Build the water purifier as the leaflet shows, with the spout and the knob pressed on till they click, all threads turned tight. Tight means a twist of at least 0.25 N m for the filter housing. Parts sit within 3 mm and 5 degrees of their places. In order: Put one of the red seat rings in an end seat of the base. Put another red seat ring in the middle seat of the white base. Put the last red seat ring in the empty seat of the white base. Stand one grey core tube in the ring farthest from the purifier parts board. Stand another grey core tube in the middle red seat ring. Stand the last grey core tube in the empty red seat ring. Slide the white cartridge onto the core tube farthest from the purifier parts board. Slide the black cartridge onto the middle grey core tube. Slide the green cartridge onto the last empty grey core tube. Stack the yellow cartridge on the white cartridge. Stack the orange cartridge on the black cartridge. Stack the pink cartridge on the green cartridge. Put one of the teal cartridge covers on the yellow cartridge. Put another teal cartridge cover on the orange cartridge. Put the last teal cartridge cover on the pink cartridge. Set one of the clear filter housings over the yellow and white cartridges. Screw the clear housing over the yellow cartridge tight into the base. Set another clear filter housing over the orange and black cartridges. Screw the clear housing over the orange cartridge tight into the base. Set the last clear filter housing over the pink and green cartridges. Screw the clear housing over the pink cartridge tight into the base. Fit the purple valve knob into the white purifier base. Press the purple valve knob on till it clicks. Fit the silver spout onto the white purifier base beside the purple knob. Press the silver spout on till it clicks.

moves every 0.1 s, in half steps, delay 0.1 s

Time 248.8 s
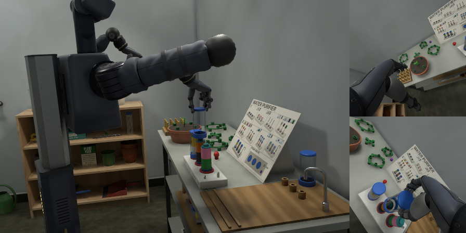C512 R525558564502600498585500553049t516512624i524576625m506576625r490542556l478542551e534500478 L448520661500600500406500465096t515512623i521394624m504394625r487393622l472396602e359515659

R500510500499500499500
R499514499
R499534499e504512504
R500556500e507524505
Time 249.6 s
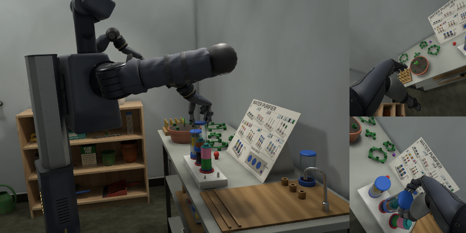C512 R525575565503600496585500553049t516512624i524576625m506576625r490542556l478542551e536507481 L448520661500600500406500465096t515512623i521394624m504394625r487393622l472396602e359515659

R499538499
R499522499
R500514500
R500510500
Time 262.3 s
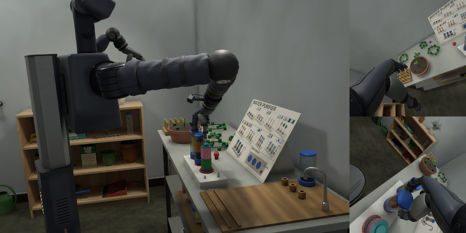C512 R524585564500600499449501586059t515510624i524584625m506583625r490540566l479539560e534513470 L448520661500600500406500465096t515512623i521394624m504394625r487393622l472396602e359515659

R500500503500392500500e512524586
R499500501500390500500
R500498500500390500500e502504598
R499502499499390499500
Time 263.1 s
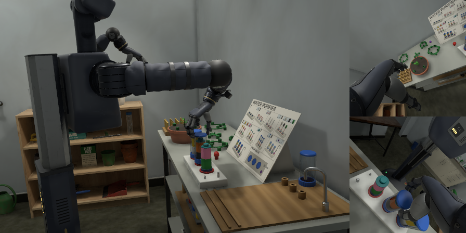C512 R524585565499600501409500458059t515510624i524584625m506584625r490540566l479539560e535518506 L449520661500600500406500465096t515512623i521394624m504394625r487393622l472396602e359515659

R501500499499392496500 Le504504502
R501498499500390497500
R501498499500410500500e487460530
R500502497499454499500
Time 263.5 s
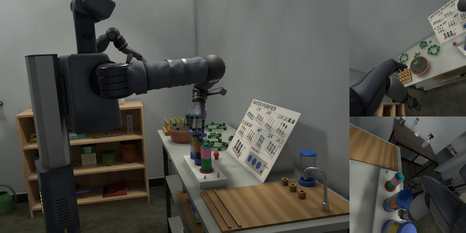C512 R524585565500600501476501403059t515510624i524584625m506584625r490540566l479539560e532514516 L448520661500600500406500465096t515512623i521394624m504394625r487393622l472396602e359515659

hold
R500500500
R501500501500500500500
hold
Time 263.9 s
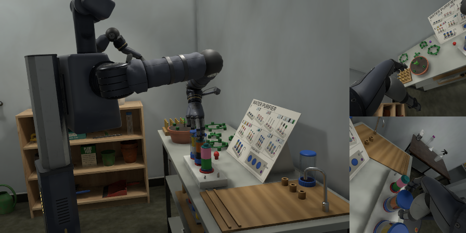C512 R524585564500600500497500400059t515510624i524584625m506584625r490540566l479539560e531510518 L448520661500600500406500465096t515512623i521394624m504394625r487393622l472396602e359515659

hold
R499502499t500506500i500495500m500495500
R501504499
R501506499500506500500i500495500m500495500
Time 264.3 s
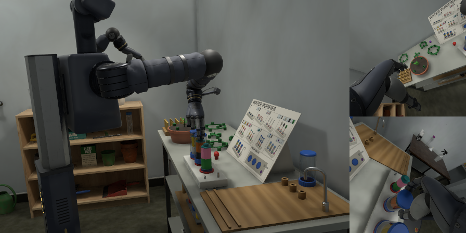C512 R524585565500600500497500400057t515511624i524583625m506583625r490540566l479539560e531510518 L448520661500600500406500465096t515512623i521394624m504394625r487393622l472396602e359515659

R500504500500510500500t500501500i500499500m500499500
R500504500500514500500t501507500i499497500m500497499r500500499l500500499
R500504500501522501500t501514499i499494500m500494499r500500497l500500497
R500502500501552501500t502518497i499492499m500492498l501500497e505508490
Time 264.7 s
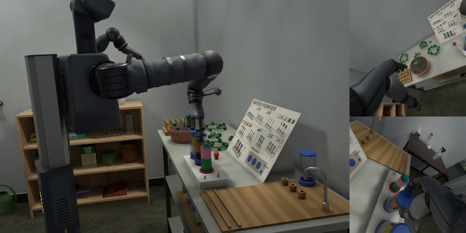C512 R524586564500600500491500400052t515513624i524580625m506580625r490540566l479539559e531511518 L448520661500600500406500465096t515512623i521394624m504394625r487393622l472396602e359515659

R500502500500586500500i499492499m500492498r500500497
R500502500500604500500t501518497i499490499m500490498r500500497l501501497
R500502497500606500500e515514451
R499502499501606501500r500500497
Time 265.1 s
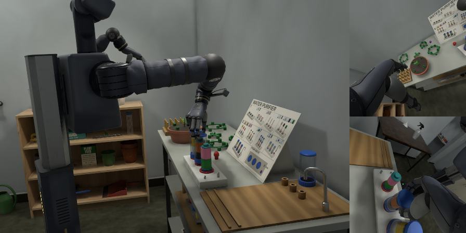C512 R524586565500600500441500419049t515515624i524579625m506579625r490540562l479539556e533514514 L448520661500600500406500465096t515512623i521394624m504394625r487393622l472396602e359515659

R500502500501606501500r500500497l500500498e517508429
R500502500500606500500
R499502499500606500500t502518497i499492499r500501497l500501498e509496408
R499502499501604501500
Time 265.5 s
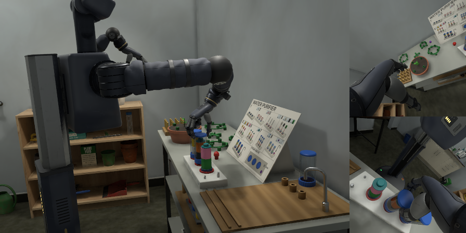C512 R524586564500600499401500484049t515515624i524579625m506579625r490540559l479540553e536515499 L449520661500600500406500465096t515512623i521394624m504394625r487393622l472396602e359515659

R499502499501604499500e498488402
R499502499501606499500r500501499l500501499e492478408
R499502499501604499500
R499502499501596501500e486458443
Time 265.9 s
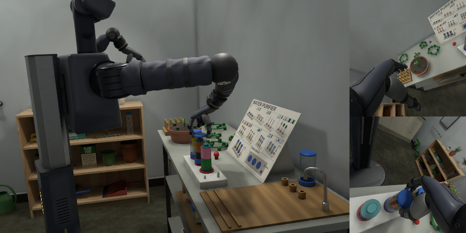C512 R524586564501600499418501557049t515514624i524578625m506579625r490541557l479541552e536513480 L448520661500600500406500465096t515512623i521394624m504394625r487393622l472396602e359515659

R499502501501588501500t503519497r499501499
R499502501500576500500
R497502500500560497500e483410526
R496502501500550497500
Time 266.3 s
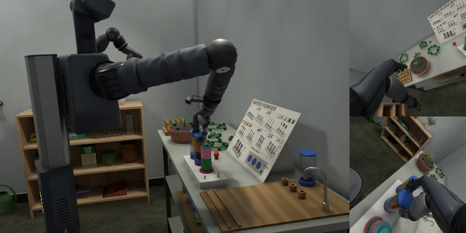C512 R524586564499600500470500595049t515514624i524578625m506578625r490542556l478542551e533501472 L448520661500600500406500465096t515512623i521394624m504394625r487393622l472396602e359515659

R497502500500538500500e479416554
R497502500499528501500e492474515
R497502500500524500500t505519497m500493498r500501500
R497502500500524500500
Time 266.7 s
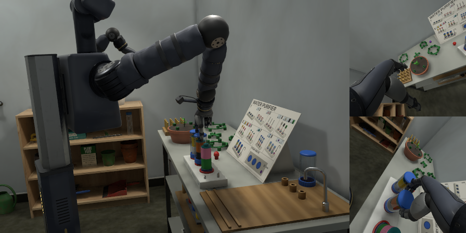C512 R524586564499600500499500600049t513514624i524578625m506578625r490542556l478542551e530486480 L448520661500600500406500465096t515512623i521394624m504394625r487393622l472396602e359515659

R497502500499524499500e513554464
R496502501499540499500e516582458
R497502500499568499500
R500502500499590499500
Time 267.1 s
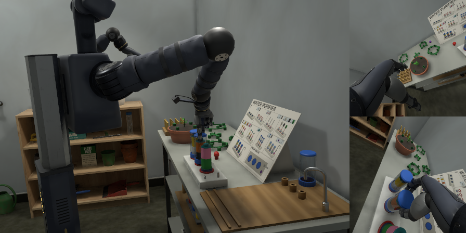C512 R524586564499600500521501598049t514514624i524578625m506579625r490543556l478542551e532498472 L449520661500600500406500465096t515512623i521394624m504394625r487393622l472396602e359515659

R499502501500602497500
R497502503500606497500e517530579
R497502503499606499500
R498502504499606499500e507516609
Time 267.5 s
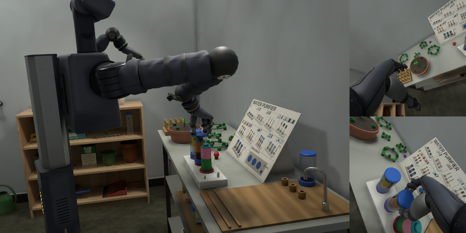C512 R524586564499600501580500561049t515515624i524579625m506579625r490543556l478542551e536509479 L448520661500600500406500465096t515512623i521394624m504394625r487393622l472396602e359515659

R500502503499606499500e497508613
R497500503497578497500
R497500503496536498500
Rt505518497i498491499m499491499
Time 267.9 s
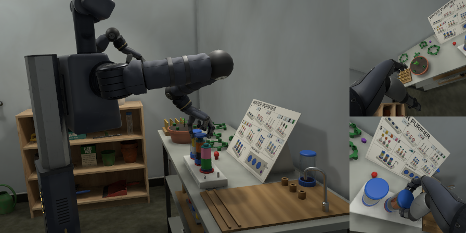C512 R524586564500600501600500495049t515515624i524579625m506579625r490543556l478542551e536511499 L448520661500600500406500465096t515512623i521394624m504394625r487393622l472396602e359516659

R501500501500500500500
hold
Rt503517498m500492499
R500500503t501508500i500496500m500496500
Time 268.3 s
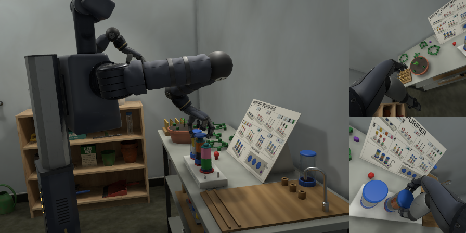C512 R524586564500600501600500491049t517515624i523579625m505579625r490543556l478542551e536512500 L448520661500600500406500465096t515512623i521394624m504394625r487393622l472396602e359516659

R500498503t499500500i501500500m501500500
R500496503500494500500t500498500i500502500m500502500
R500494503500490500500t500497500i500503500m500503500
R500494500499464499500t500497500i500503500m500503500
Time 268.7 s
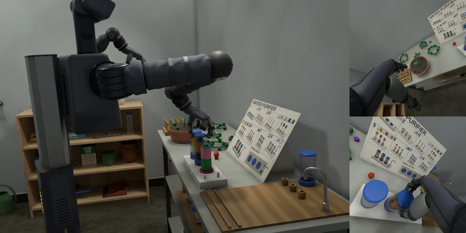C512 R524586564500600500600500492052t516513624i523581625m505581625r490543556l478542551e536511500 L448520661500600500406500465096t515512623i521394624m504394625r487393622l472396602e359516659

R500496500499426499500e502478439
R500500497500402500500t500498500r500499502l500499501
R500500497500394500500m501501500r500500504l500498504e496480396
R500500497500392500500t499499500r500499504l500499503
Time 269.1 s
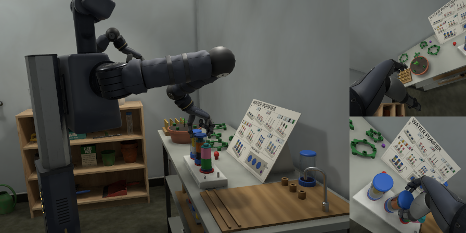C512 R524585565500600500596500528058t516511624i523583625m505583625r490543556l478542551e536508488 L448520661500600500406500465096t515512623i521394624m504394625r487393622l472396602e359515659

R500498500501392501500r500497504l501499505e483476416
R500498500501400501500r500498504l501499504
R500498500503414500500r500498504l501499504e486456475
R500500500503428500500r500500502l500500502
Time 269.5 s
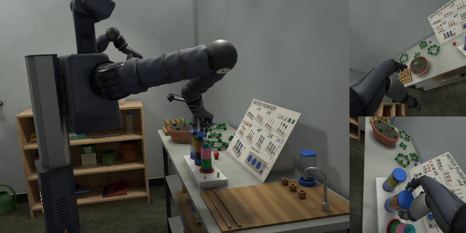C512 R524585564500600499542501591059t515510624i523584625m506584625r490540562l479539557e533503471 L448520661500600500406500465096t515512623i521394624m504394625r487393622l472396602e359515659

R501498501501444501500r500500502l500500502
R504498502500456500500e493460522
R504498502501462499500r500500502e501504501
R501500501501458499500e511558477
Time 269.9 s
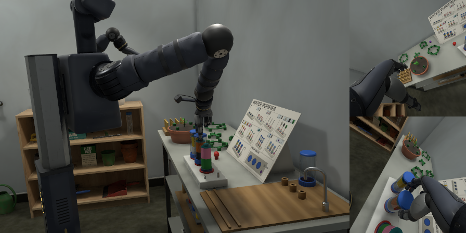C512 R524585564500600499499501600059t515510624i523584625m506584625r490540565l478539559e531493474 L448520661500600500406500465096t515512623i521394624m504394625r487393622l472396602e359515659

R500500497500450500500
R500500497500442500500e512582481
R499500499500428500500e513584502
R499500501500416500500
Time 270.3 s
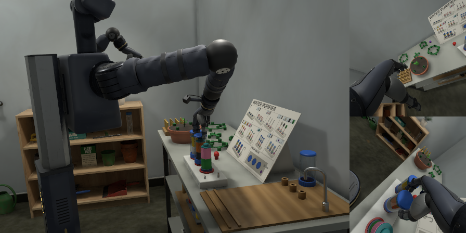C512 R524585564500600500465500594059t515509624i523584625m506584625r490540566l478539560e534506470 L449520661500600500406500465096t515512623i521394624m504394625r487393622l472396602e359515659

R499500501500406500500
R500500500500398500500e511528576
R500502500500394500500
R500500500500392500500e505508595
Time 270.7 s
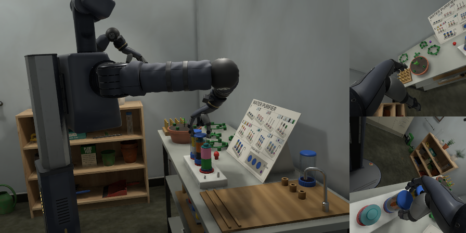C512 R524585564500600500420500560059t515509624i523584625m506584625r490540566l478539560e536517480 L448520661500600500406500465096t515512623i521394624m504394625r487393622l472396602e359515659

R500500500500392500500
R500500500499392499500e490492597
R500502500499394499500e486480590
R501500499500394497500
